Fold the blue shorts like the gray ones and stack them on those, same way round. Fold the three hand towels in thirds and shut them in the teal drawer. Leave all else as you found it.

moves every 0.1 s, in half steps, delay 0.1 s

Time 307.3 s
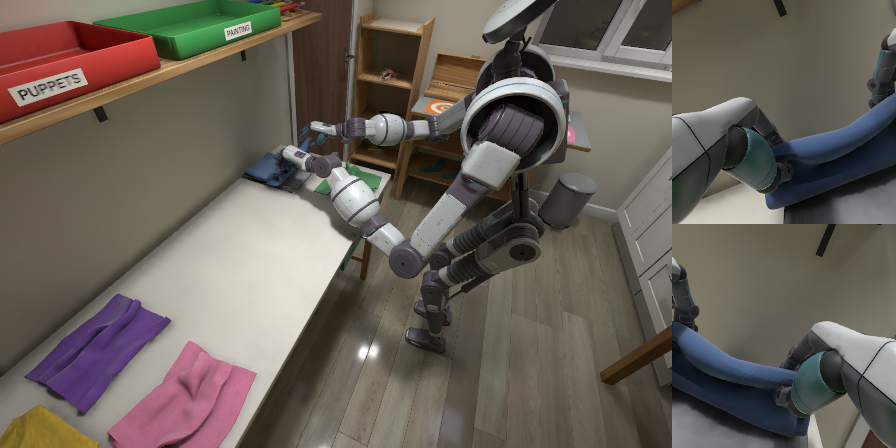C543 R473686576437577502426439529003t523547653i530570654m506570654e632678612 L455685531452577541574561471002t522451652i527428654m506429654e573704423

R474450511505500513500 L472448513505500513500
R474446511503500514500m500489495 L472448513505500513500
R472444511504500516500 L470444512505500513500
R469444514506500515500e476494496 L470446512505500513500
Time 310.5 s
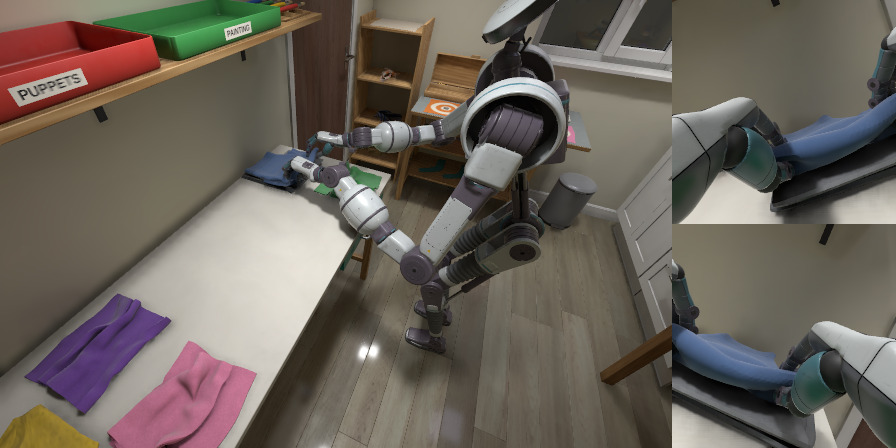C543 R482698573440580501424442530003t523547653i530570654m505570654e640682610 L464698528455580540576558470002t523451652i530428654m505429654e583707419

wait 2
R500500500t503530487i499480492m501491496 Lt502472488i499521492m501511496
Rt502524491i499484494m501493497 Lt501477491i499517493m501509496
Rt501522492i498486495 L500498500t501479492i498515494m501508496
R502498500t500513496i498492497m500497499 Lt500488496i498509497m501504498
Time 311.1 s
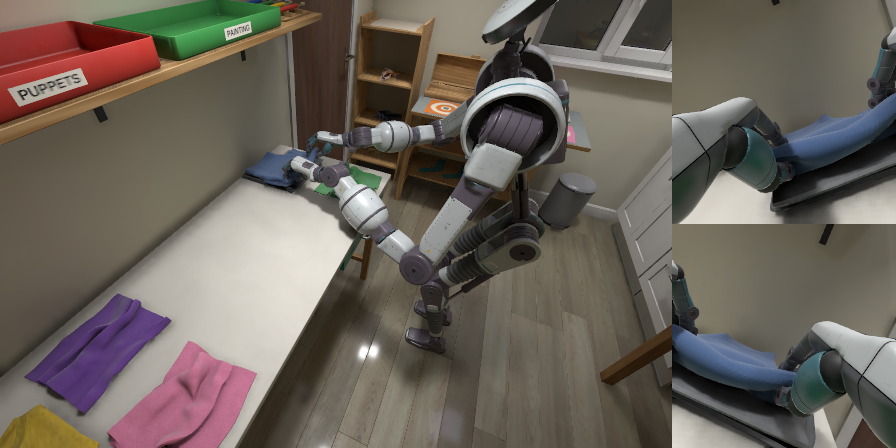C543 R482698573440580501424442530003t523546653i531570654m506570654e640682610 L464697528456580540576557470003t523452653i530429655m505429654e582707419

Rt499501499i499500499m500501500 L502496500t499500499i499501499m500499499
R502496500t499495500i500505500m500505501 Lt499507501i500496500m500496500
R501496498t499496500i500503500m500503500 L502498500t499506501i500498500m500498500
R501496498t499494500i500506500m500506500 L502498500t499508500i501495500m500494500
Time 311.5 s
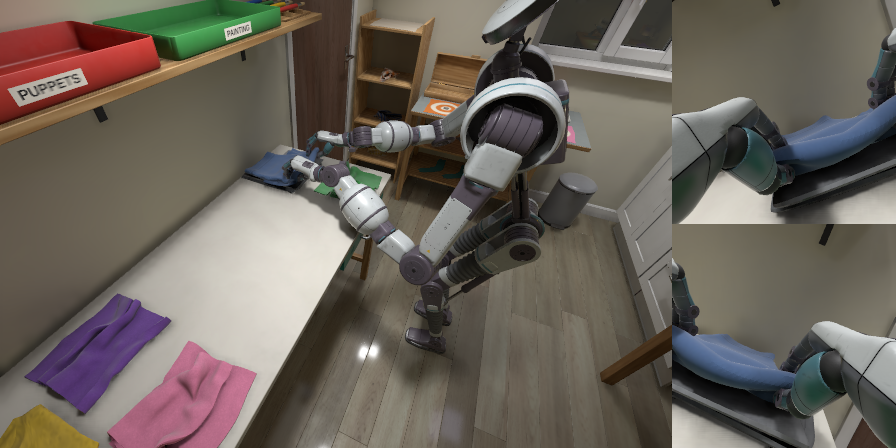C543 R482697573440580501424443530011t521542653i530574654m506574654e640681610 L465697528456580540576557470012t522458653i529426655m506426654e582707419

R502498500i500503500m500503500 Lt499505500i500498500m500497500
R502498500t500493500i500505500m500505500 L502498500t500507500i500495500m500495500
R502496500t500496500i500502500m500502500 L502498500t500504500i500498500m500499500
R501496498t500495500i500505500m500505500 Lt500504500i500495500m500496500
